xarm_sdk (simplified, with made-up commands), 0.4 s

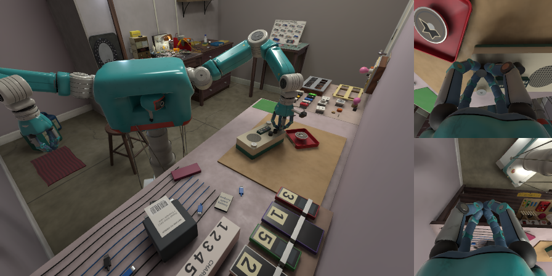R 369 -318 177, 0 1 -100, 3 100 1, 5, tips 0 -9 124, 9 0 124, 0 9 123, -9 0 123. L 310 599 89, 0 0 -100, 93 -36 0, 13, tips 0 12 121, 15 0 122, 0 -14 123, -11 0 121. Base. Camera 984 138 598, -79 13 -60, 18 98 -2
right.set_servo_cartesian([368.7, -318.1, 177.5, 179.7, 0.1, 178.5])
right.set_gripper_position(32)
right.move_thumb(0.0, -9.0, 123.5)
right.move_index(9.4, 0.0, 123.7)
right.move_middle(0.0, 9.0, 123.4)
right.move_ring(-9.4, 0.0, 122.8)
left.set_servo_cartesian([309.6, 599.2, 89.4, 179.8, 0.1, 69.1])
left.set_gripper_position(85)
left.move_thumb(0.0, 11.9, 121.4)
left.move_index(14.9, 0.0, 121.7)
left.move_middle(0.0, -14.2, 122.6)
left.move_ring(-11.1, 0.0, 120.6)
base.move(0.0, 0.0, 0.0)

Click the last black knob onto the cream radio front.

right.set_servo_cartesian([368.6, -318.1, 177.2, 179.7, 0.0, 178.5])
right.set_gripper_position(27)
right.move_thumb(0.0, -8.8, 123.4)
right.move_index(9.8, 0.0, 123.4)
right.move_middle(0.0, 9.2, 122.7)
right.move_ring(-9.1, 0.0, 122.6)
left.set_servo_cartesian([309.1, 599.4, 85.3, 179.8, 0.1, 69.1])
left.set_gripper_position(1)
left.move_thumb(0.0, -9.2, 107.5)
left.move_index(-14.9, 0.0, 100.7)
left.move_middle(0.0, 17.4, 98.9)
left.move_ring(17.0, 0.0, 98.9)
base.move(-0.2, 0.0, 0.0)
